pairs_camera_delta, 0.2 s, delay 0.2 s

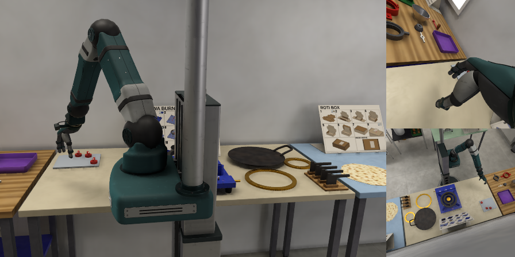R -534 100 1414, -2 96 26, -68 -21 70, 73, tips 15 2 125, 24 91 126, 7 91 125. Base. Camera 1464, 3 -97 -26

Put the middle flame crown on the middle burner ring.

position x=+2 y=-1 z=+0 rotation rx=-0.1 ry=-0.2 rz=+0.3 grip=+1 thumb thumb_x=+0 thumb_y=+0 thumb_z=+0 index index_x=+0 index_y=+0 index_z=+0 middle middle_x=+0 middle_y=+1 middle_z=+0 | base forward=-72 left=+0 turn_left=+0.0
